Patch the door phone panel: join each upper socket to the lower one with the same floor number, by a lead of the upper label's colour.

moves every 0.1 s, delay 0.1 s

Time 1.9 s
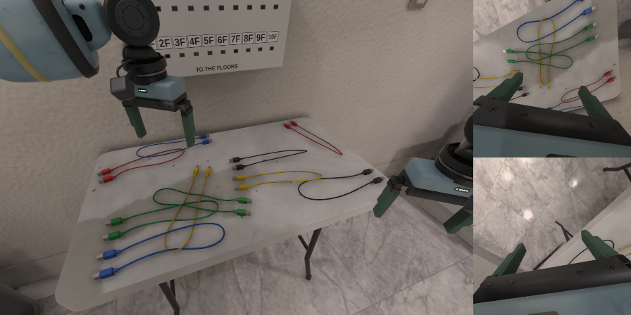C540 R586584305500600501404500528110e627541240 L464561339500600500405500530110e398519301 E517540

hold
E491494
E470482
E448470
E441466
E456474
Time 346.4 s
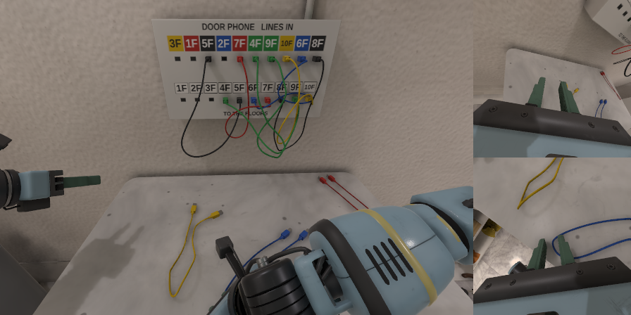C531 R493613297462587533566501575024e586541289 L419572343541549577591469471028e357549234 E502531

R503472501500504498500 L502501500501501501500
R506466502499509496500 L505503500503503501500
R510468503498514494500 L509505501504505502500
R511474504498517493500 L511506501505506502500
R511482505498517493500 L512506501506507502500
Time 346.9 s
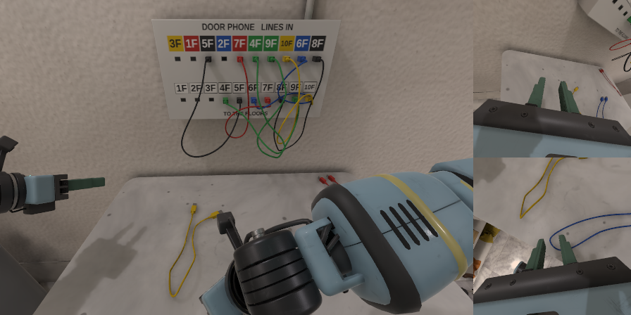C531 R496598298474589537577497563028e585530288 L422573343544546577589472465028e357550235 E502531

R512487505498517494500 L513506502506507502500
R512490506498518495500e492485498 L514505503505507502500
R511494507499518496500 L515505502505507502500
R510496508501518497500 L517506502505507502500
R510498509503518498500 L520506503505507502500
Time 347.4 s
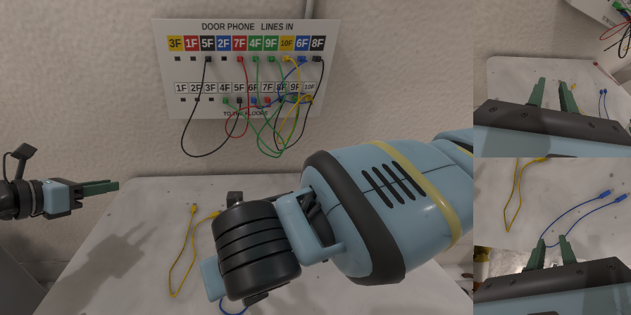C531 R502592301493592539592491538028e580522287 L428576344552541575585479452028e358552237 E502531

R510501511504518498500 L523505504505507502500
R509504511506517499500 L524504505504506501500
R507505511507517499500 L525504505503505501500
R507506512508517498500 L526502505502504501500e508505518
R506507512509516498500 L526501506500503502500
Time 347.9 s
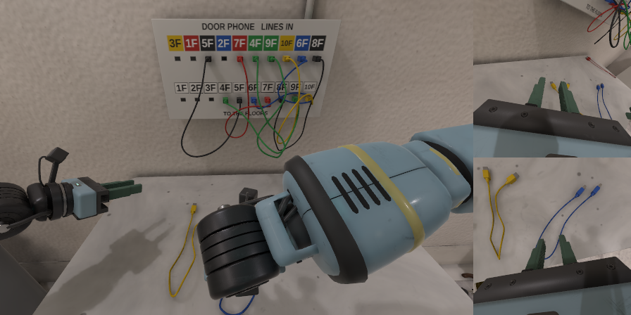C531 R507593306510588546599487504028e575522288 L441579346560537571579486441028e361557245 E502531

R507507512510515498500 L525501505499502502500
R508506513510515498500 L526503504499502503500
R509505512509515498500e485501501 L525504502500502503500
R511503512509516498500 L525504502500503503500
R513501513510516498500 L526505501499503504500
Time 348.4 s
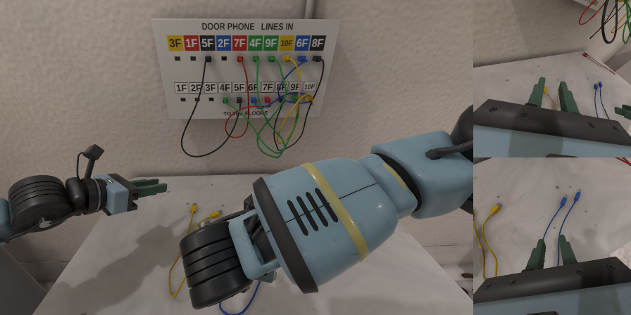C531 R512597314530578555594485469028e566523289 L456580348562540568576490436028e367560256 E502531

R514500513510515498500 L526506500499503505500
R516498513510515498500 L526507499500503505500e513502517
R517497513511515498500 L525508499500504505500
R519496513511515498500 L525508498499504505500
R521497514511515498500 L525509498499504506500
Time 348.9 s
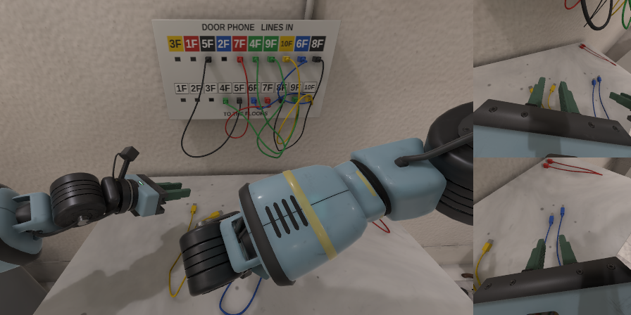C531 R520596321550565558580492441028e562525289 L470584348562546563573496431028e374562265 E502531

R524499516511514497500 L525509498500504506500
R526504517511513497500 L524509498500504505500
R524511516509511497500 L520508497500504505500
R520516514506507498500 L516506497500503504500
R513515509503503499500 L510504499500502503500
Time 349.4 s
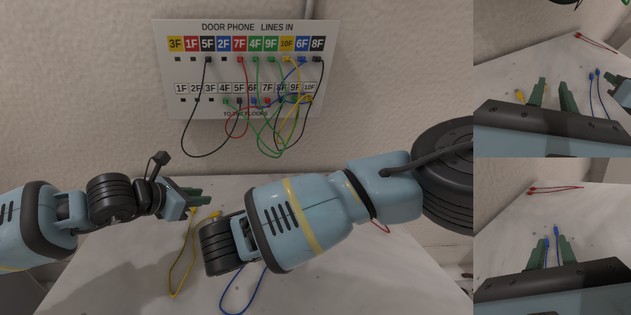C531 R533599330566552554563501422028e562529290 L483589347562553559567503426028e382565273 E502531

R508511505 L506502500
R503505502500500500500 L503500499
L501500499
hold
hold
R508503505
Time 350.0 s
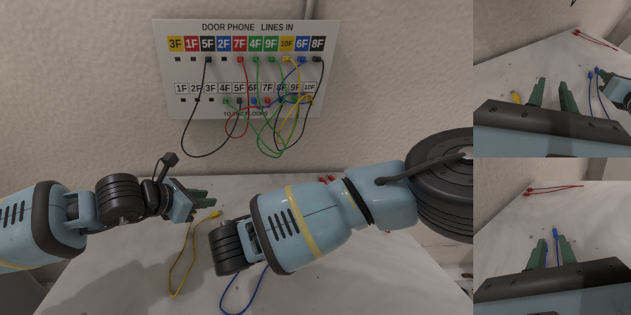C531 R536603332567550554562502421028e563533291 L485589346561554558566504425028e385565275 E502531

R516508511499498499500e508499500
R522516514499497499500 Le499496501
R523521515499497499500
R517521511
R509517506 L500500500500501500500
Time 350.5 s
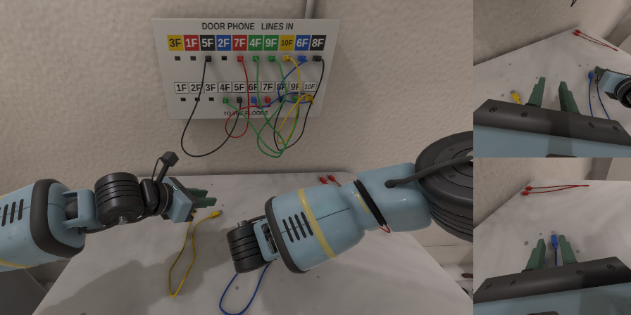C531 R543607336566550556564500423028e567534291 L485589346561554558566504425028e385564276 E502531

R503512502
R501507500
R500505500
hold
hold
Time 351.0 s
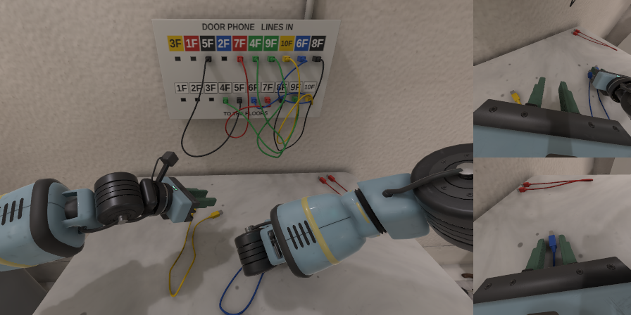C531 R547613339566550557565501424028e568538292 L485589347562554557566505425028e384564276 E502531

R500504500499499500473
R500503500
R500502500498500499500
hold
hold
hold
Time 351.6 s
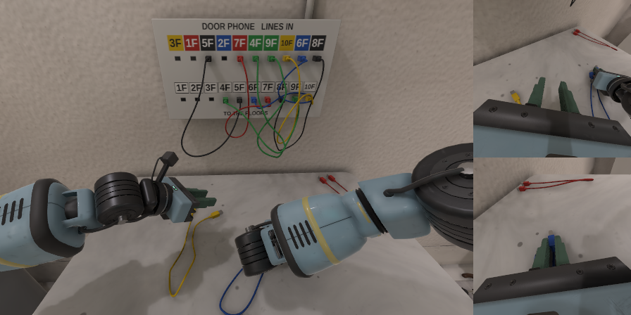C531 R547613339565550556565500424012e569537292 L485589346562554557566504425028e384564276 E502531

R500502500
R500502500500500500500
hold
hold
R502492500 L511504497500499500500
